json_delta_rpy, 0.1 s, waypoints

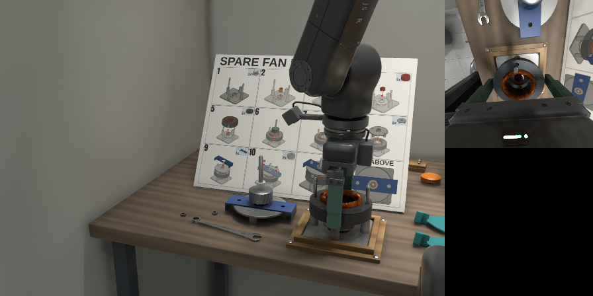R 306 256 55, 0 0 -100, 100 1 0, 110. Base. Camera -423 157 383, 88 37 -30, 38 -92 -2

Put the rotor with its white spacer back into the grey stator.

{"arm": {"position": {"x": 0.0, "y": 0.0, "z": 10.0}, "rotation": {"roll": 0.3, "pitch": 0.3, "yaw": 0.6}}, "base": {"forward": 0.3, "left": -0.1, "turn_left": 0.0}}
